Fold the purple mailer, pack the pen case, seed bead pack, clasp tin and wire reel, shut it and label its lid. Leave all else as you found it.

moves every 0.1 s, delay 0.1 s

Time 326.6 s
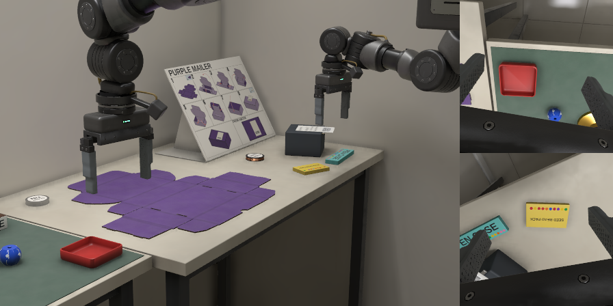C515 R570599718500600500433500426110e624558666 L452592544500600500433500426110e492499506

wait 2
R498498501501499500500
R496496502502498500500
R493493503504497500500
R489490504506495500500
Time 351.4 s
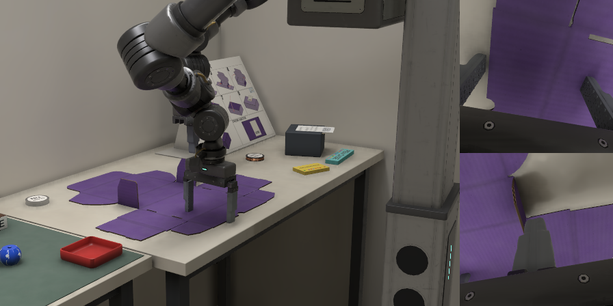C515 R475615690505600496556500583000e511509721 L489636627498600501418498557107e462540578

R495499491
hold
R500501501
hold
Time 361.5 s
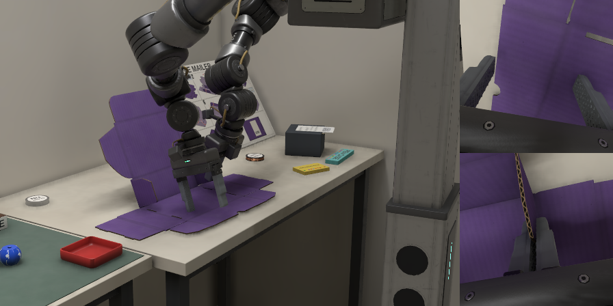C515 R488631679465591524557500582003e517529713 L488631629530593479424537553088e465534594

R501517497502499503500 L499498500501500502500e493495495
R500516498501499501500e505510494 L507500494506500509500e487502475
R499512499e505507498 L510498492508500511500
hold
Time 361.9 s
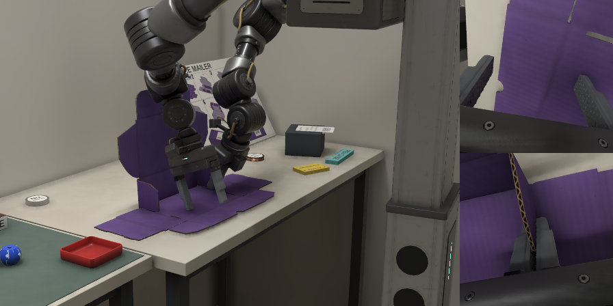C515 R489635678461588527557500582003e519532712 L489630627524595482421530554091e461533588

L501500500
hold
hold
hold
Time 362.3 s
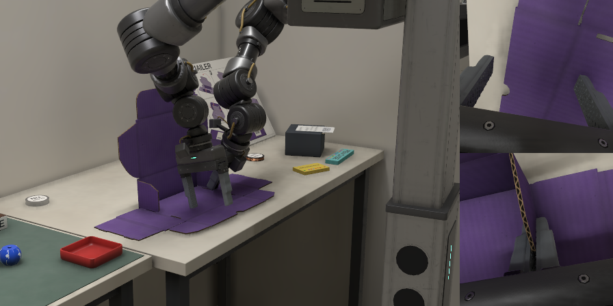C515 R489635678461588527557500582003e519533712 L490630627521597485420526555091e461533587

hold
hold
L498501501
hold
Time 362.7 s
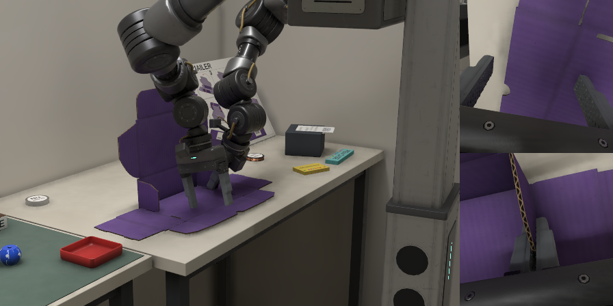C515 R489635678461588527557500582003e519533712 L490630627521597485420526555091e461533587

hold
hold
L497502501505500507516
L496503502510501513500
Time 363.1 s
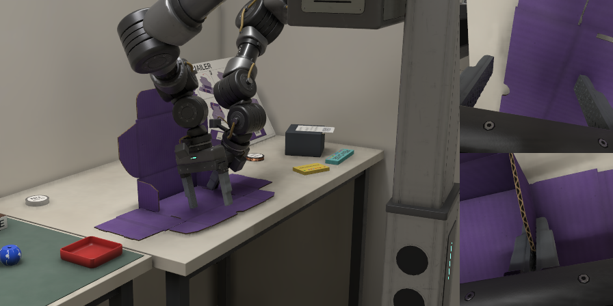C515 R489635678461588527557500582003e519533712 L490630627518598487420522555093e460534586

L497505501511501515500
L497507501509501512500
L497509502506500508500
L497511502503500505500
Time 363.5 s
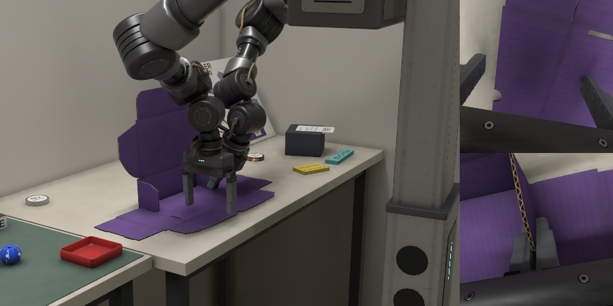C515 R489635678461588527557500582003e519532712 L489633627500600500418500558107e460536580

L498511501
L499511501
L499511501
L499510501
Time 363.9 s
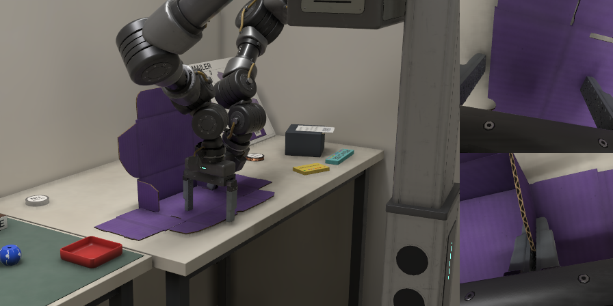C515 R489635678461588527557500582003e519532712 L489636628498600501418498558107e462538580

hold
L498508500
hold
hold
